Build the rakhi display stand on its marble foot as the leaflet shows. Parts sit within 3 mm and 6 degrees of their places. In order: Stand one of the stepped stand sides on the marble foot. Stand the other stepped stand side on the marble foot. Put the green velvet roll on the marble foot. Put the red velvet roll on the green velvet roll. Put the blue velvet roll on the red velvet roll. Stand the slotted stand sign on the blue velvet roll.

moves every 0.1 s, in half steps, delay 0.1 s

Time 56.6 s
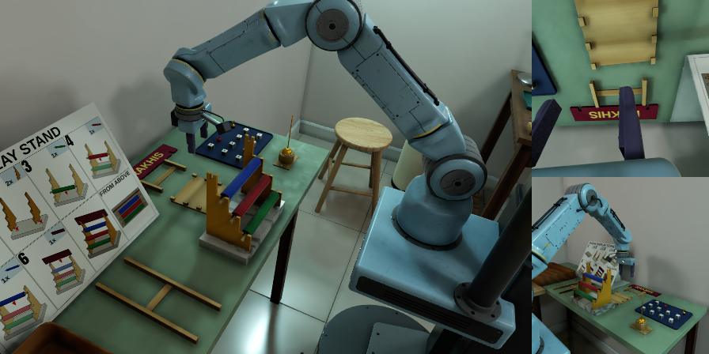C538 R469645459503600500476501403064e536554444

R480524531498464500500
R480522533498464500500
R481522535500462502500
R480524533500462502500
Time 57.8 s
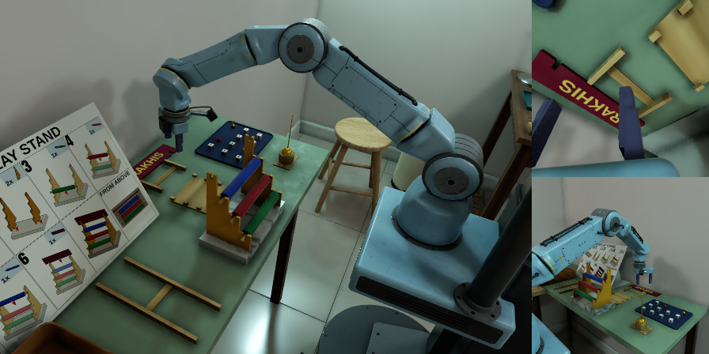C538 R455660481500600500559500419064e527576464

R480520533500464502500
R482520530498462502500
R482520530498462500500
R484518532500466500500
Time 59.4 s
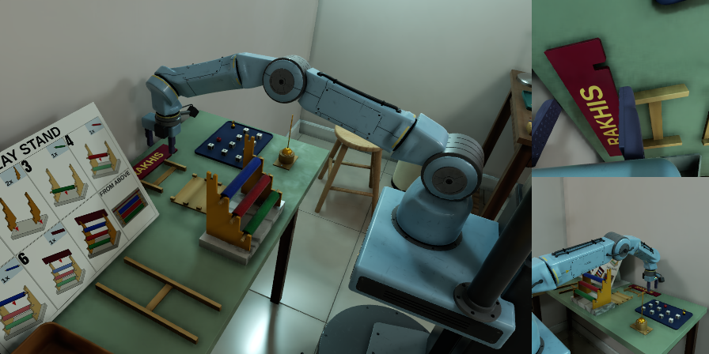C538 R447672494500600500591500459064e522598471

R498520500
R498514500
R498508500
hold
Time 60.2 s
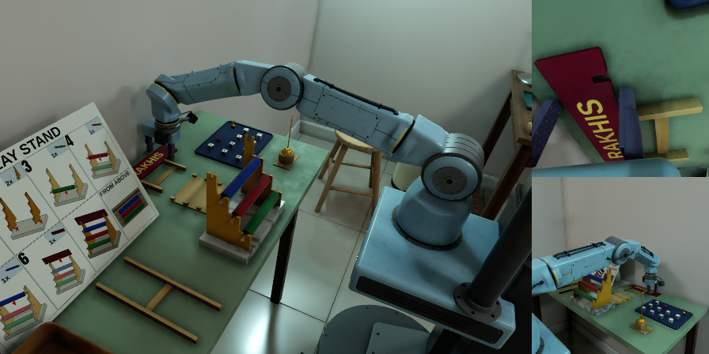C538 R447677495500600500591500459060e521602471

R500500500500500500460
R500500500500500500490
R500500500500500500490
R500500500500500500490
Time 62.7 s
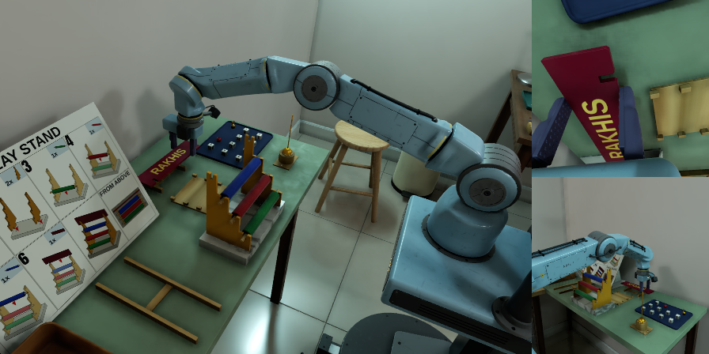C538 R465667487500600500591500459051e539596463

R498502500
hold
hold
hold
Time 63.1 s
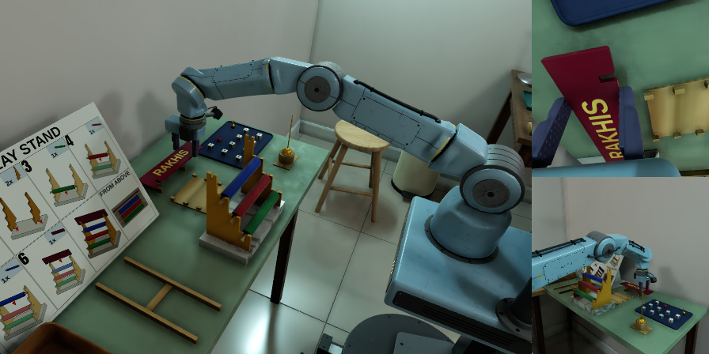C538 R465667487500600500591500459051e540596463

hold
hold
R500484498504500507500
R499466496506500517500
R500446492506502527500
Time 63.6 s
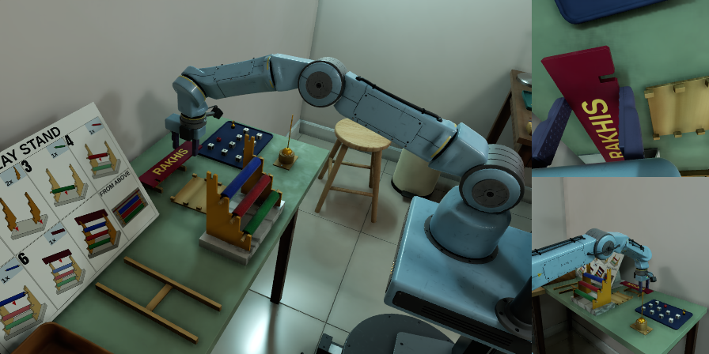C538 R465665486496600502591504459051e541594463

R501442487505504532500
R505438483505504534500
R508440478503504536500
R511442473503504536500
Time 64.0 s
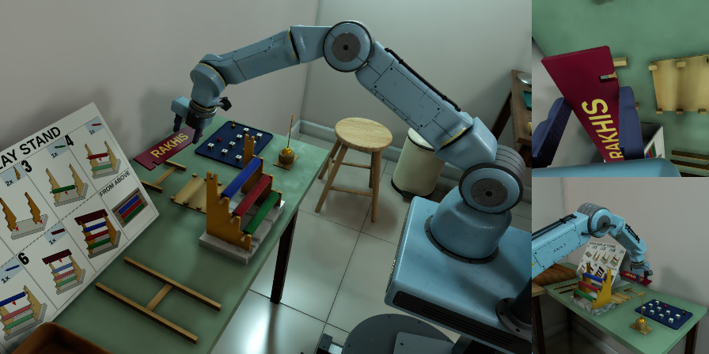C538 R465652483473596506586527457051e551573463

R516442470503504536500
R521444465503504536500
R527446462503504536500
R531450455505502534500
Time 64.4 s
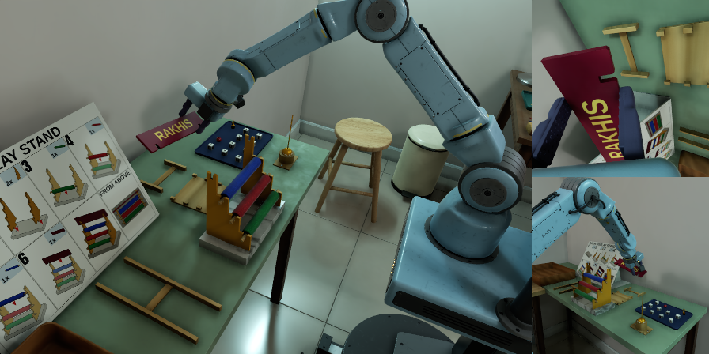C538 R470640476448585510574551455051e563555460

R537454451509502533500
R544456446511502534500
R548460445513502534500e531452395
R549466451517504531500e528464408
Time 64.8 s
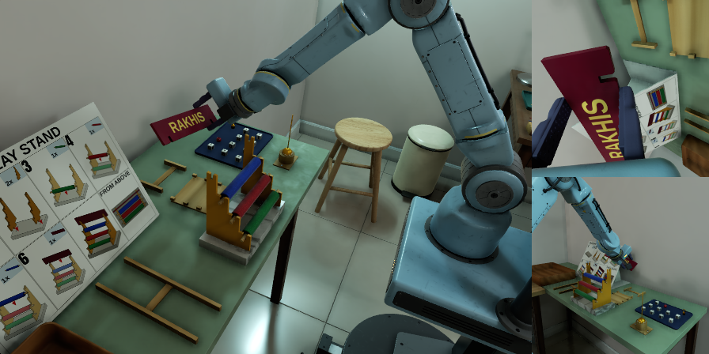C538 R478630465428568516557570458051e571541443

R552472454519504531500e524474419
R550478457522504528500e516484429
R546486464524504528500e508494443
R541494471526506525500e494504454
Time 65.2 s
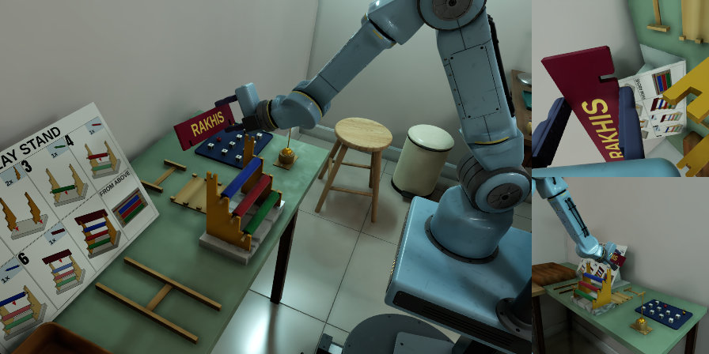C538 R490624455416547528538587468051e577534425

R534500479526506525500
R530504486526504525500
R525506491526504525500
R519508494524504528500
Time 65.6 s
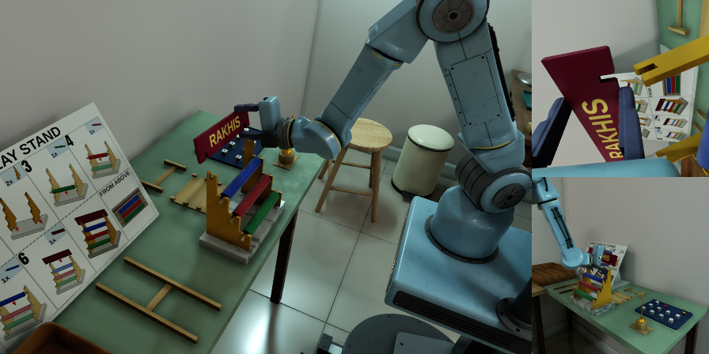C538 R498624451411524538520597485051e574536417

R513508493520502528500
R507508494515500523500
R503506495510500516500
hold
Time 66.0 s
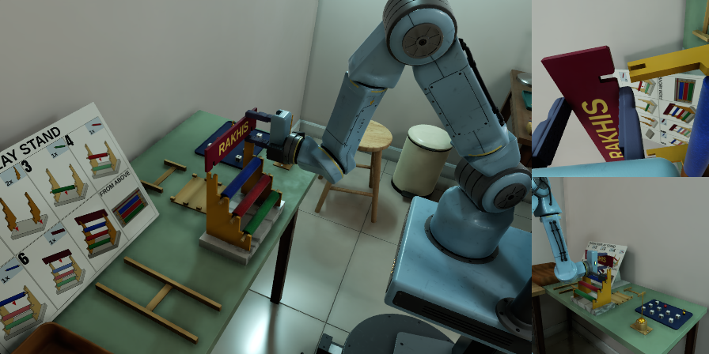C538 R501625450409503542502600499051e563545412

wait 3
R500500500
hold
R498500502
R498500502500500502500
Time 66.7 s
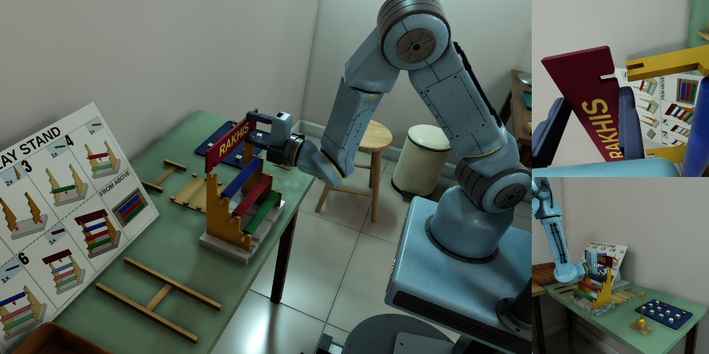C538 R501625450409501542500600500051e561546412

hold
hold
R500502500502502498500
R502504500505502497500
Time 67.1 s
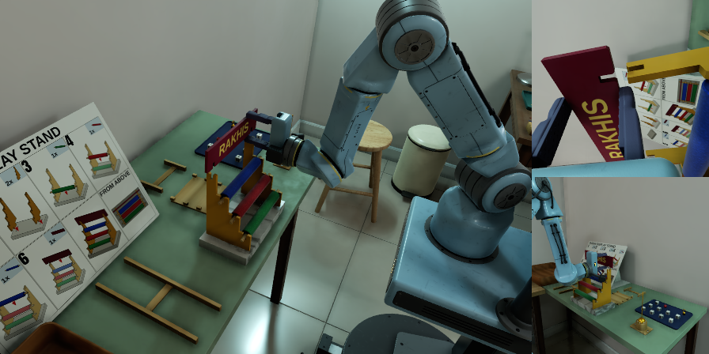C538 R501625450409500542500600500051e561547412

R502506500
R500508500
R500510500
R500512500
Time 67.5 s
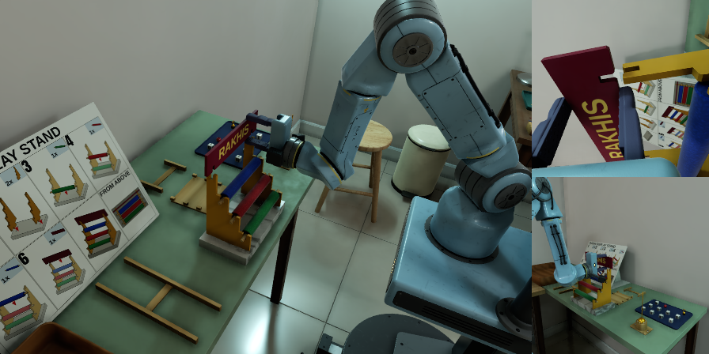C538 R501626450409500542501600502051e560548411

R500514500
R500514500
R500514500
R500514500
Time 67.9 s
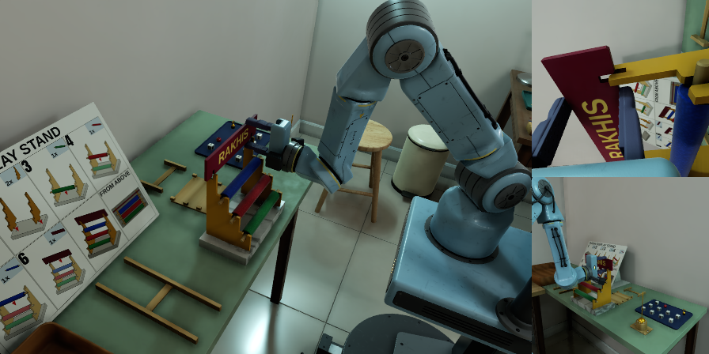C538 R501629450409500542501600502051e557551411

R500514500
R500514500
R500514500
R500514500
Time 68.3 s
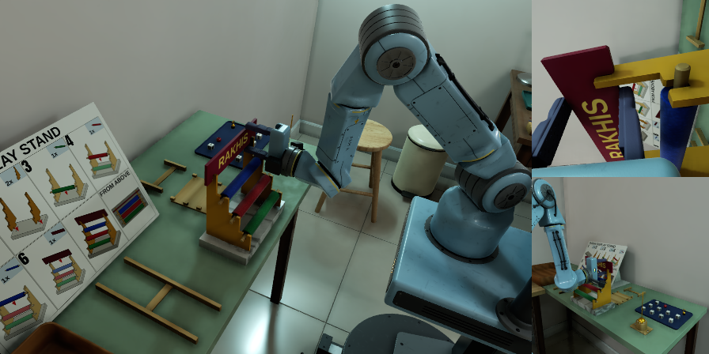C538 R501632450409500542501600502051e555553410

R500512500
R500510500
hold
hold
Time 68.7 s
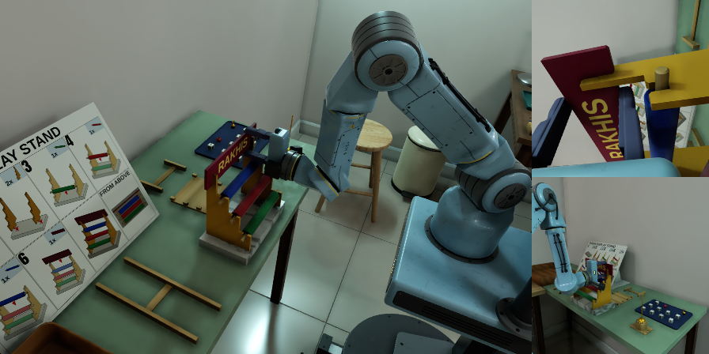C538 R501635450409500542501600502051e553556410

R500504500500500498510
R500504500500500498507
hold
hold
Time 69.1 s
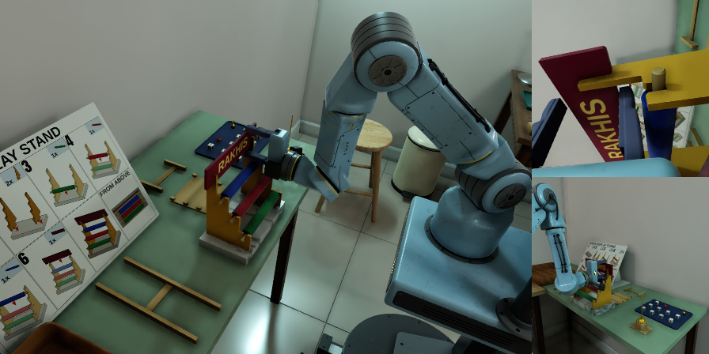C538 R501635450409500542501600502058e553556410

R511500496
R530502486
R535496480500502500500
R522486479498506500500
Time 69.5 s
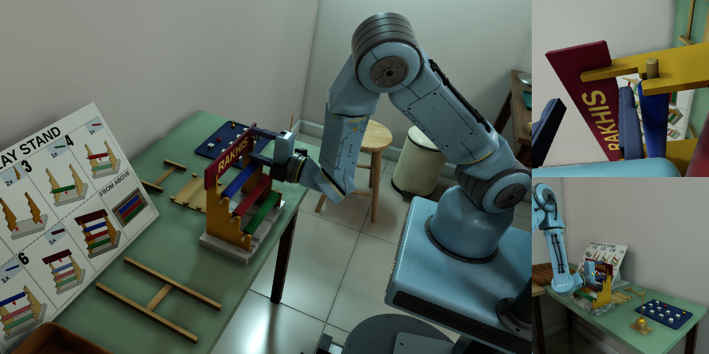C538 R505635448409500542501600502058e553556409

R503464477496514499514
R489436476491522498500
R485412479492518500500
R489404488498506500500
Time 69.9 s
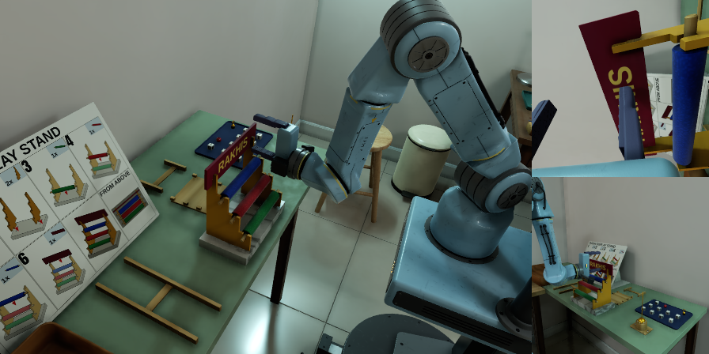C538 R505625443415503552502600498072e562547405

R496408501504492501500
R507420513508480500500
R518436519508480500500
R528454517504488501500
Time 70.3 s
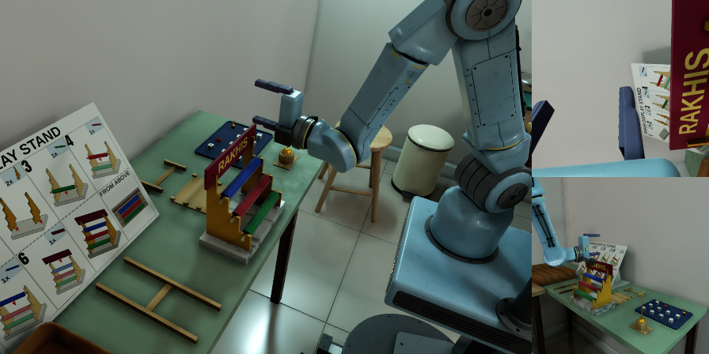C538 R505606444411501546502600501072e580533410

R525474511500494502500
hold
hold
hold
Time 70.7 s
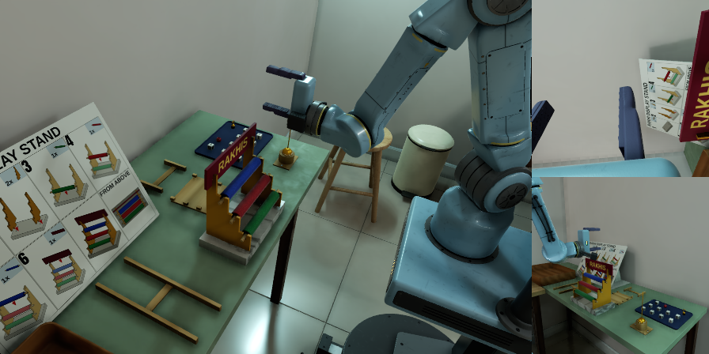C538 R509602446409500542501600502072e589528415

hold
hold
hold
hold
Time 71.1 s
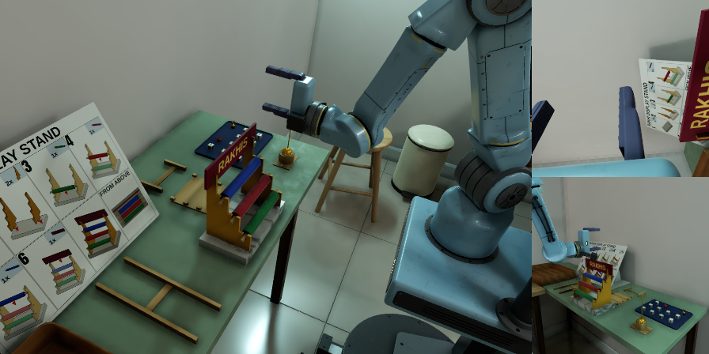C538 R509602446409500542501600502072e589528415

hold
hold
hold
hold
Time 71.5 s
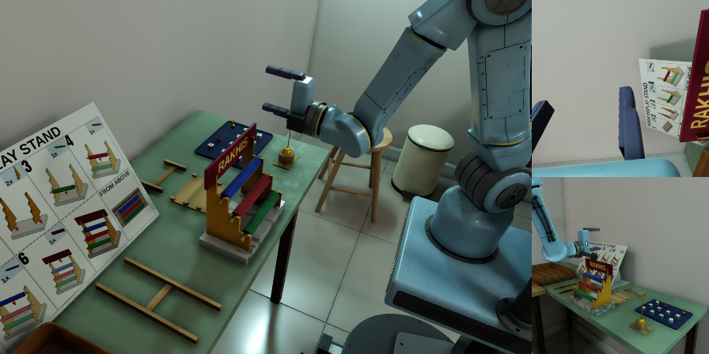C538 R509602446409500542501600502072e589528415

done
